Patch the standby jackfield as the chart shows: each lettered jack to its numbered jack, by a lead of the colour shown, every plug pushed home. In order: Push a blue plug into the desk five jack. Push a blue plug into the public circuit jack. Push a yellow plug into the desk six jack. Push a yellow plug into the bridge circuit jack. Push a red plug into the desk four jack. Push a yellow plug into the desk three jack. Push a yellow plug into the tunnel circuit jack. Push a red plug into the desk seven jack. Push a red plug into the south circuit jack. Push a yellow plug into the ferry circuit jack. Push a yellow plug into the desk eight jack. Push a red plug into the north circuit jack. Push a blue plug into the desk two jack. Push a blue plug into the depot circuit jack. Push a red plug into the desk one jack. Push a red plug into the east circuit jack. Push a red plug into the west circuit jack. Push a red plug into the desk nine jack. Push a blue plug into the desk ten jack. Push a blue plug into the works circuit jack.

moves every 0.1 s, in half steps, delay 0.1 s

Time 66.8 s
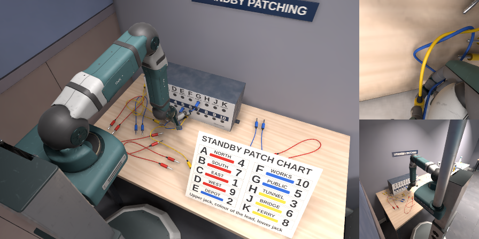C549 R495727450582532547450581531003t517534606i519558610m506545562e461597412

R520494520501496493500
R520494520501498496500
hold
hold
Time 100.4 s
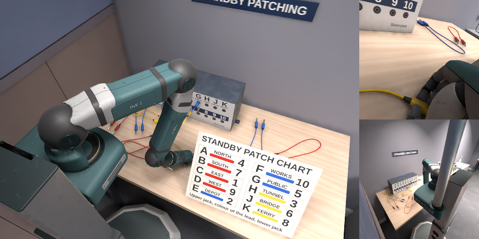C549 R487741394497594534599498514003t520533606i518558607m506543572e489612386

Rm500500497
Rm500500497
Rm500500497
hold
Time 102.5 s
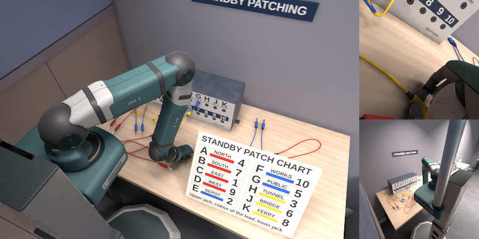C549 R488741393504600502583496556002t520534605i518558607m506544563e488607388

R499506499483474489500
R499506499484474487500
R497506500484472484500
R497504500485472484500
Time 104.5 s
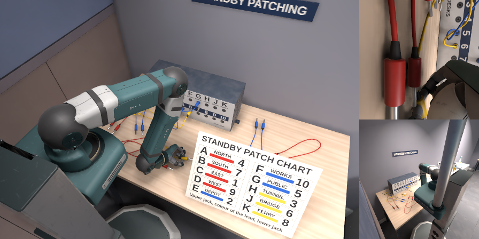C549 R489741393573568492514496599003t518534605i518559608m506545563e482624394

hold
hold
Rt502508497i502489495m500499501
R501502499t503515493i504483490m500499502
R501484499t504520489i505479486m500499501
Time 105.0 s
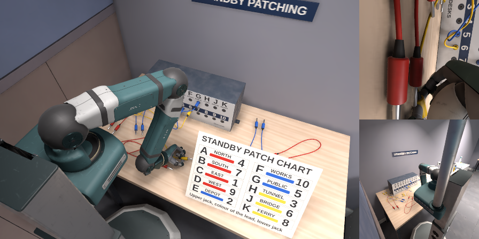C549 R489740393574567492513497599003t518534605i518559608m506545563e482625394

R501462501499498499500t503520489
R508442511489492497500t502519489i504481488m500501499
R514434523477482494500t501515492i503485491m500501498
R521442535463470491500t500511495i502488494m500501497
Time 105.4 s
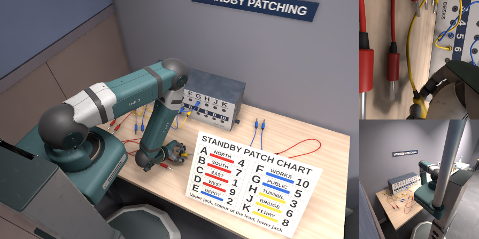C549 R490731394575566492509502600002t520534606i518558607m506545564e482617395

R527452544452460491500
R530458550448456490500t501514493i503486492m500500499
R530458550451454490500t501516491i503484490m500500501
R530460550452454491500t501518490i504482489
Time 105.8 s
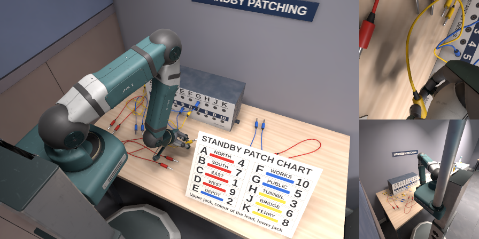C549 R496721404582557494482536591003t520534606i518558608m506545561e478595397

R530460550453452493500t501520488i504481487
R530458552453450493500t502521488i504480486
R531458551455448494500
R532460550456448496500
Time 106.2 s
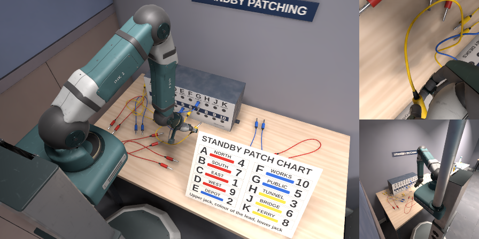C549 R503712415586551506456565562002t519534606i518558608m506545562e471577396

R535462550459450498500
R551476543469464500500
R565494534480480500500
R564508521490494501500
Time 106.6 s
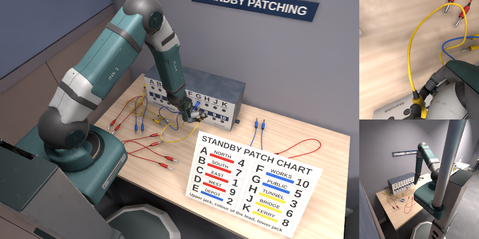C549 R512705425582553520443578527002t520535606i518558608m506545562e468569394

R551512512496502501500t501519489i504482487
R528508503500504500500t501518490i504482488
Rt501514493i503485491m500500499
Rt500510495i502489494
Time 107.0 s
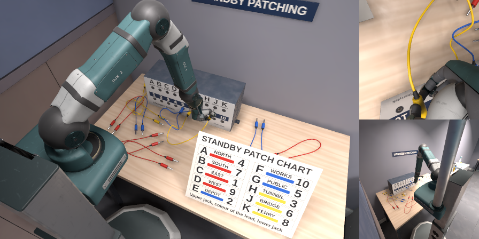C549 R521707428582554518443578524002t520535606i518558608m506545562e471573393

R500500500t500509496i502490494
hold
hold
hold
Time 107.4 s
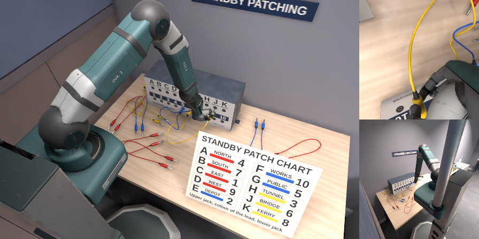C549 R521707428582554518443578525003t520534606i519558608m506545562e471573393

R501500504496498504500
R504500510493498507500
R504500513491498508500
R503500511491498508500
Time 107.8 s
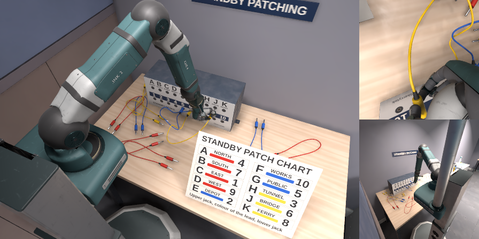C549 R522707429580557517440577522003t519534606i519558608m506545562e471573393

R501500507
hold
R503500506
R504500510
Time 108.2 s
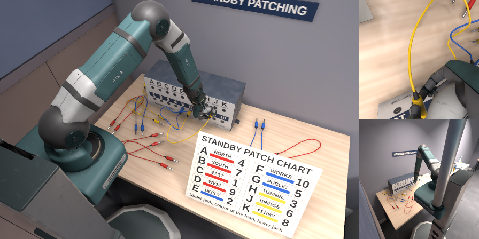C549 R522708430578560516438576519003t519534606i519558608m506545562e471574394

R507500513
R506500511499500501500
hold
hold
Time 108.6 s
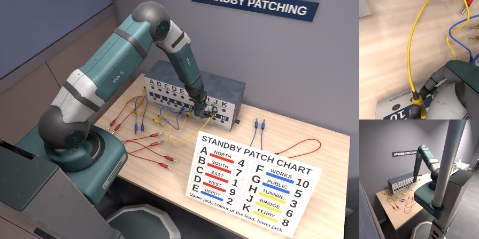C549 R523708432578561516437576518003t519534606i519558608m506545562e471575394

R500500500
hold
R501500501
R504500507503498497500
R508500511504498496500
R510500513504496493500
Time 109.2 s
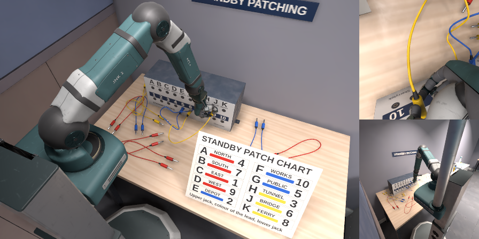C549 R524708433578560517438576519003t520534606i519558608m506545562e471575395

R511498514506496492500t501512494i502488493m500500501
R510500513506496492500t501514493i502486492
R510500510504496493500t502516491i503484490
R511498511506496492500t501518490i503482488
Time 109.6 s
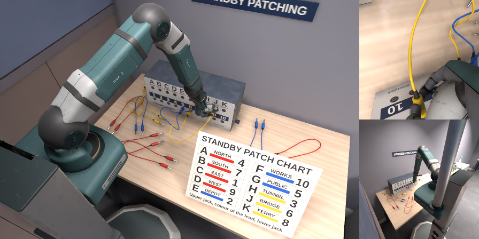C549 R525708435581555521441579520002t520534606i520558608m506545562e471576395

R513498513506496492500t501520489i503480487
R514498517506494492500
R518498521507494490500t501520489
R520496526507496490500i504480486
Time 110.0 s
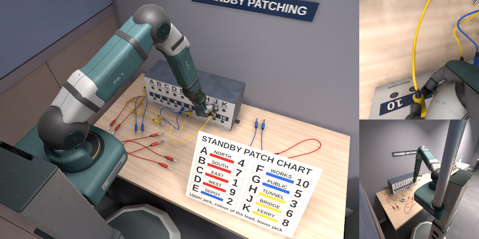C549 R525708436583550525445581520001t521536604i518558608m506545562e472577395

R523496531506496492500
R520498526
hold
hold
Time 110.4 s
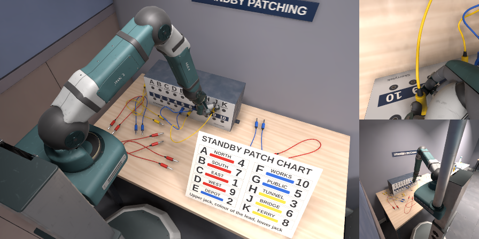C549 R527708439584546529448583520000t521537603i519558607m506545562e472578396

R508496509t499514493i502484491
R506496503t500505498i501494498
R503496497501502499500t500499500i500501500
R501498493t500497500i499503500
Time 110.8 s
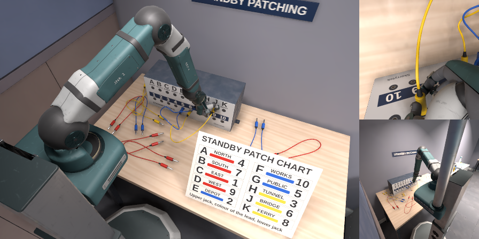C549 R527707439584546529448583521001t521536604i520558607m506545562e472578396

R501498493t500495500i499504499
R497498494t498491501i499508499m500499505
R482490493500498500500t497492503i498508500m500499506
R462478487t497496502m500500506
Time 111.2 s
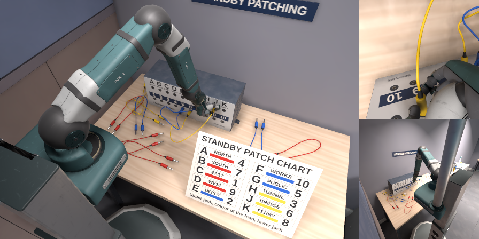C549 R526707438584545529448583521011t521529605i519565607m506545565e472577396

R442468467t498499501i499501501m500500506
R428468445504504501500m500500505
R413486435514522509500t499500500m500499505
R401510437527540516500
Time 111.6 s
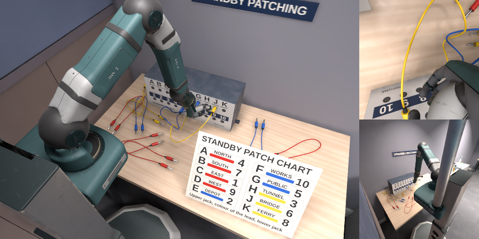C549 R513701429585545528448582525015t518526606i517568608m506544572e467568394

R397528444534548520500
R396538454538550524500
R393548477542546526500
R391554501545538526500
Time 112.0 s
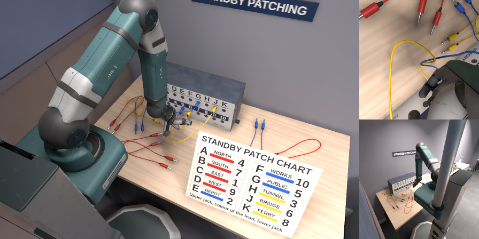C549 R491707417584554511452562562015t517526606i517568608m506544574e464569397

R391560524548530526500
R395562539549522527500
R397564543547518530500
R401560542544514533500
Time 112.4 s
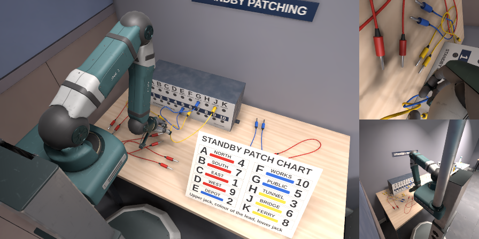C549 R468721422574566514460527588015t517526606i517568608m506544574e457588412

R416550535537510528500
R438536525528506523500
R465520515516502513500
hold
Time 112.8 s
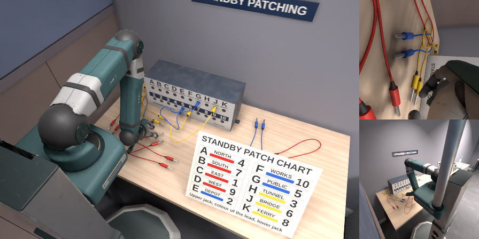C549 R453730429562574526464497593015t517526606i517568608m506544574e446607421

hold
hold
hold
hold
R500516503
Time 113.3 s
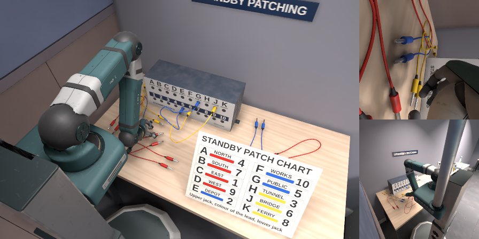C549 R452731429562574527464496593015t517526606i517568608m506544574e445608422

R500532503
R500538503
R500536503
R500530500
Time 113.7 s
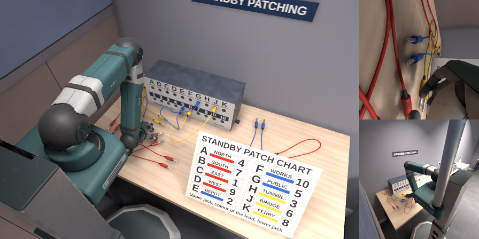C549 R452737430562574527464496593015t517526606i517568608m506544574e444613422

R499524499
R499514499
R499506499
Rt501500501
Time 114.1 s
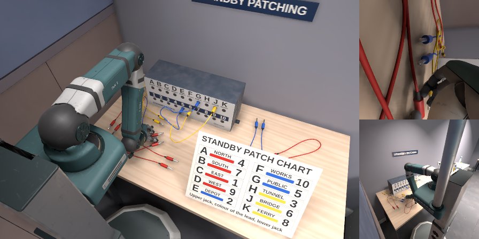C549 R452741430562574527464496593014t516527606i517568608m506544574e444618422

Ri500499500
Rt502504501i501495500
hold
Ri501495500
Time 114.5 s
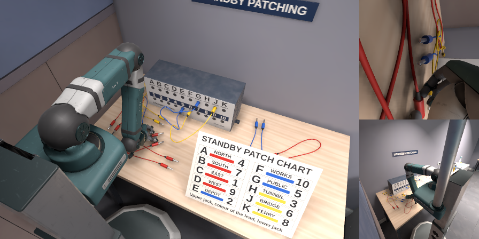C549 R452741430561574527464496593012t516528606i517566608m506544574e444618422

Rt501503500i500495500
Ri500495500
Rt501502500i500495500
Rt501502500i500495500
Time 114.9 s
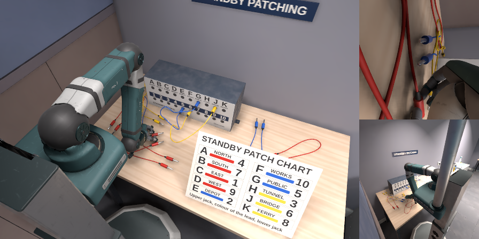C549 R452741430561574527464496593007t516531606i518562608m506544574e444618422

Rt501503500i501495500
Rt501503500i501495500
Rt501500500i500499499
Rt501502499i500497498m500500498
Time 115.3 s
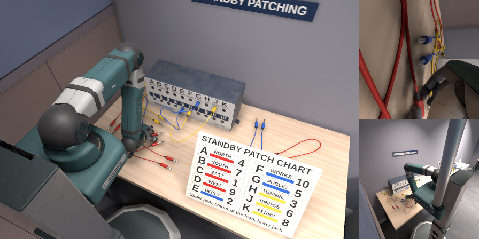C549 R452741430561574527464496593004t517533606i518560608m506544574e444618422

Rt501503498i501495497m500500497
hold
Rt502504499m500500497
Rm500500497
hold
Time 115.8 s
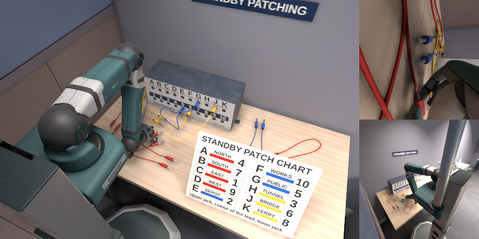C549 R452741430561574527464496593003t517533606i518559607m506544571e444618422

Rm500500497
Rt502505498i501493498m500500497
Rt502512494i502487494m500500497
R500500500t503519489i504480488m500500497
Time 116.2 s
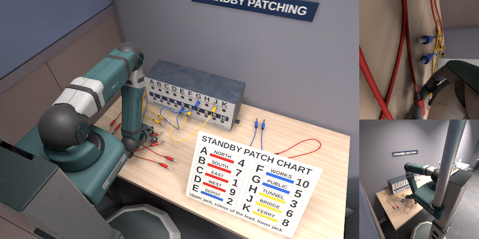C549 R452741430561574527464496593003t517533606i518559607m507544567e444618422

R500484500t504521488i505480487
R501464501499498499500t504522487i505479486m500501498
R507442504493494493500t503519489i504482489m500501498
R513434510483488486500t502515491i503486492m500501497
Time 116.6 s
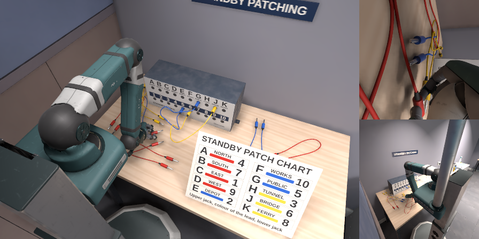C549 R452736430562574527463498593003t518533607i518558608m507544564e444614422

R521442518470478479500t501512493i502489494
R530456524461468472500
R532462527458462469500t501514492i502487493
R534462528458460472500t501516490i503485491m500500501
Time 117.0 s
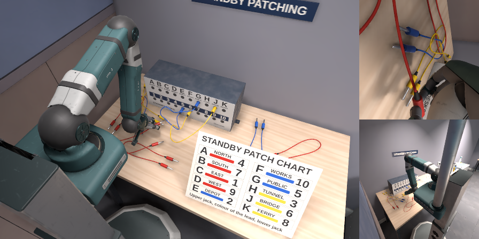C549 R457724434570568523448526581004t518533607i518558608m507545562e444594420

R535462527458458474500t502518489i504483490
R535462527458458477500t502520487i504481487
R538466535462458481500t503523485i505479485
R539474543466462486500i505479485
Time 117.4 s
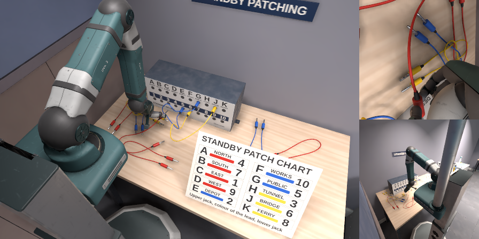C549 R465716441574562527435558549003t518533607i518558608m507545562e444578414

R538490550479476493500t503523486
R534506554492492497500
R524524544
R515532530t502521488i504480487
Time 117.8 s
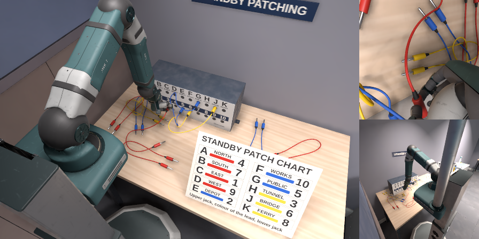C549 R472715451573561529432566531002t518534606i518558608m507545563e446575412

R506538514t502517491i504483490
R501542504
R499542501t501513493i502487492m500500499
R499536501t501511495i502489494
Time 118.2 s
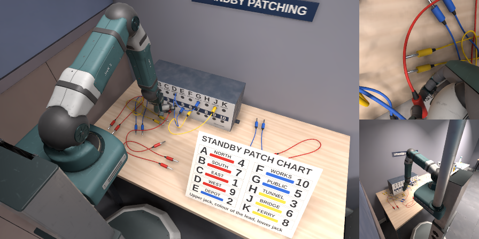C549 R474723454573561529432566531002t518534606i518558608m507545563e447583415

R499520501
hold
R499500499
hold
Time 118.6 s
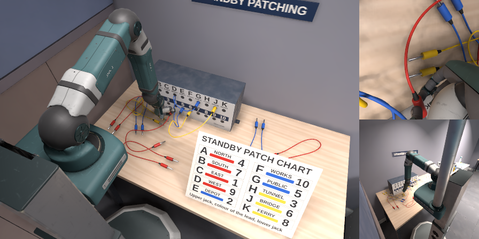C549 R474727454573561529432566532003t517534607i518558609m507545562e448588417

hold
hold
R499500501497502503500
R500500503494504506500
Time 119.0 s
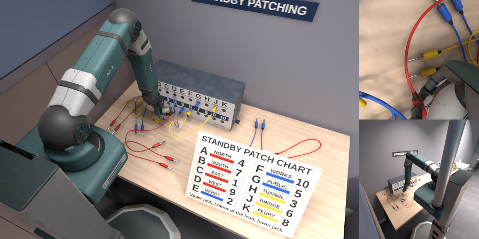C549 R474727454573561529432566531003t517534607i518558609m507545562e448588417

R501500504493506507500
R500500503491506506500
R500500503493504504500
R500500503494504506500
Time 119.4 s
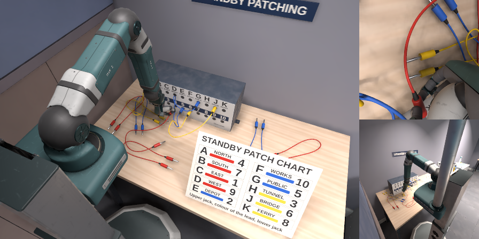C549 R474727454572566523430565531003t517534607i518558609m507545562e448587417

R500500500496504504500
R501500501
R503500506
R504500510
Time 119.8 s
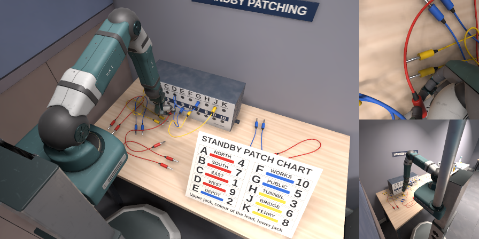C549 R474728455571568520430564531003t517534607i518558609m507545562e448587417

R506500511
R506500511
R504500507
hold
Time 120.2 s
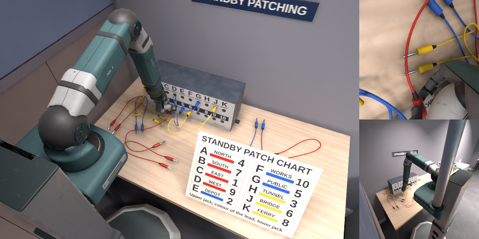C549 R475728457571568520430564531003t517534607i518558609m507545562e448588417

R500500500
hold
R501500501
R504500507503498497500
R508500514504496496500
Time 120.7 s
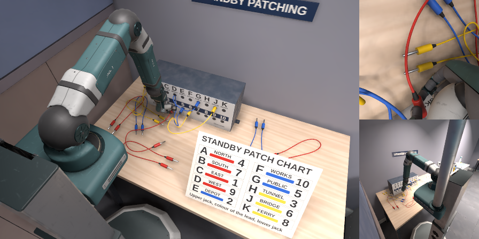C549 R475728458571568520430564531003t517534607i518558609m507545562e448588417

R510500516506496494500
R508498517509494494500t502514493i503486492m500500501
R508498514509494494500t502516491i503484490
R508498514509494494500t502518490i504482489
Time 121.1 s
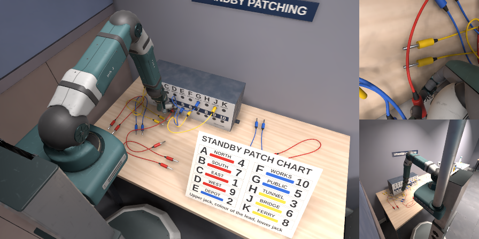C549 R476728460572564525431566531003t518534607i518558609m507545562e448589417

R510498518509494494500t502520488i504481487
R513498521507494493500t502522486i504479485
R517496528507494493500t502523486i505478484
R518496535509496494500
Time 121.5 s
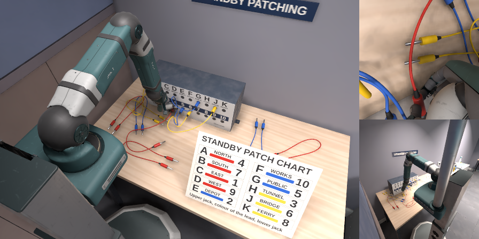C549 R477728462574560531433567531002t519534606i519558608m507545563e448590417

R515496527
hold
hold
hold
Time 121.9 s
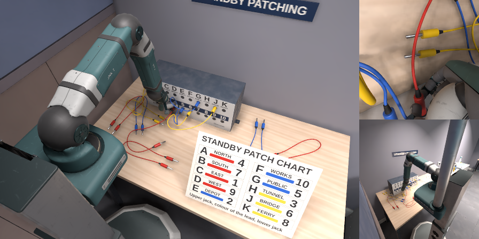C549 R478728463574558533433568531002t520535605i518558608m507545563e449592417

hold
R508494517t501521488i505478485
R506494511t500518490i504481487m500500501
R503496506t499507497i502494494m500499505
R500496500t498495500i499507499m500498508
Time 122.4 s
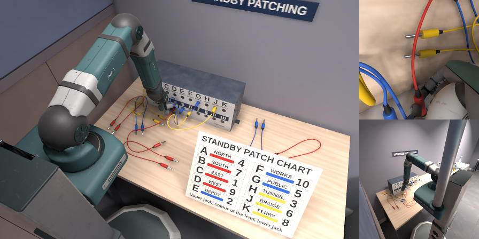C549 R478728463574558533433568531002t520535605i519558608m507545563e449592417

R499496496501500499500t497490502i498512499m500500507
R497498494t497488502i498512500m500500506
R496498496t498489501m500500505
R483486494500498500500t498492500i499502500
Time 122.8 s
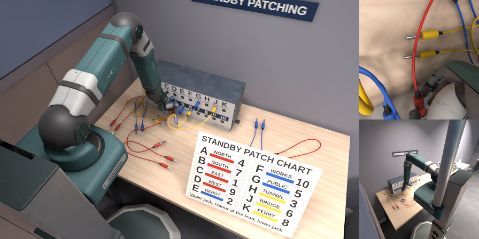C549 R478727463575557534434568532017t517525607i517570608m507544572e449591417

R468474487500494500500t499495500i500499500
R452462466t500500501
R444460446501502504500t501503500
R452474455510522516500t501504500
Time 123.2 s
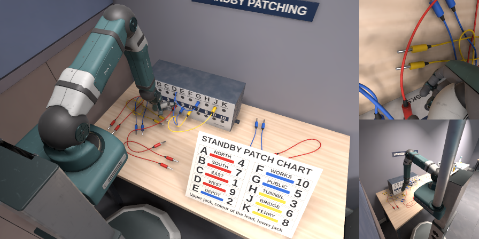C549 R470721458573558536432567530021t516520607i517570608m507543574e445585417

R469496474517544526500
R483512491518556533500
R490518499518558533500
R490518501518556533500
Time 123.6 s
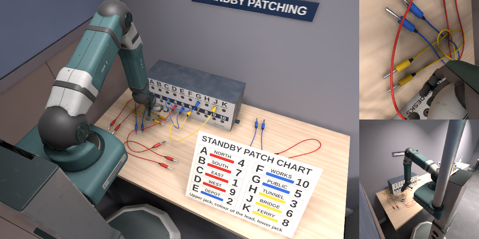C549 R464721452571568520436549559018t517524607i517570608m507543574e442581416

R490518501520556534500
R492518503520556534500
R492518503521556535500
R490518501521556535500
